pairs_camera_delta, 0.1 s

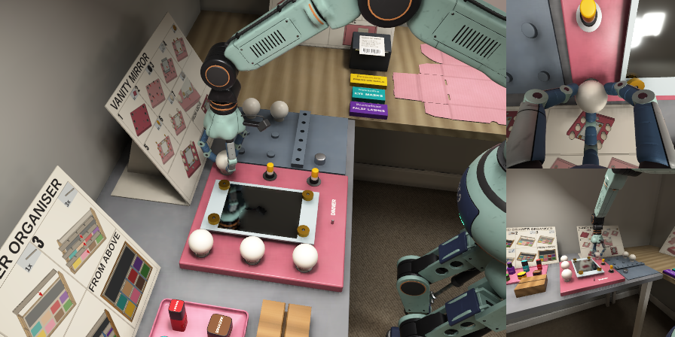R -64 -24 1159, -1 72 69, -66 51 -54, 41, tips 0 -28 146, 26 16 146, -24 14 146. Base. Camera 841, 1 -73 -68

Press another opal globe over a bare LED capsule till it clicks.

position x=+0 y=+7 z=+7 grip=-15 thumb thumb_x=+0 thumb_y=+24 thumb_z=-10 index index_x=-28 index_y=-19 index_z=-16 middle middle_x=+27 middle_y=-16 middle_z=-15
